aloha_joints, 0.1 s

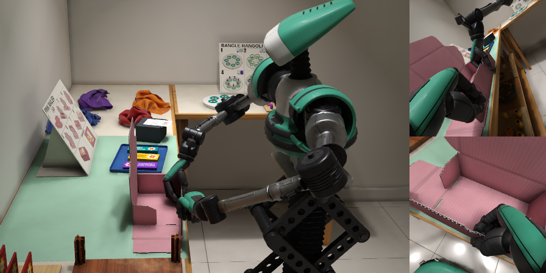R joints 37 50 -57 122 43 -63 74, 396 -57 826, -25 44 -86, 96 0 -28, 0, tips 15 41 124, 21 54 125, 4 55 125, -12 54 121, -27 53 109. L joints 89 74 -118 113 -15 30 72, 384 137 863, 10 -46 -88, -18 86 -47, 0, tips 13 -40 123, 21 -48 125, 4 -50 125, -13 -51 121, -28 -53 110. Torso joints 267. Base. Camera 627 1631 1688, -17 -92 -35, -99 17 3
[1.552, 1.288, -2.060, 1.974, -0.259, 0.526, 1.251, 0.00, 0.013, -0.040, 0.123, 0.021, -0.048, 0.125, 0.004, -0.050, 0.125, -0.013, -0.051, 0.121, -0.028, -0.053, 0.110, 0.637, 0.874, -1.000, 2.125, 0.743, -1.107, 1.288, 0.00, 0.015, 0.041, 0.124, 0.021, 0.054, 0.125, 0.004, 0.055, 0.125, -0.012, 0.054, 0.121, -0.027, 0.053, 0.109, 0.267, 0.000, 0.000, 0.000]

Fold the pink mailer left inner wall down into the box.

[1.548, 1.123, -2.016, 1.777, -0.232, 0.661, 1.256, 0.00, 0.014, -0.043, 0.122, 0.021, -0.050, 0.125, 0.004, -0.049, 0.124, -0.013, -0.052, 0.121, -0.028, -0.053, 0.110, 0.636, 0.869, -1.004, 2.112, 0.752, -1.107, 1.283, 0.00, 0.018, 0.070, 0.110, 0.020, 0.040, 0.119, 0.004, 0.047, 0.121, -0.012, 0.050, 0.120, -0.027, 0.053, 0.109, 0.267, 0.000, 0.000, 0.000]
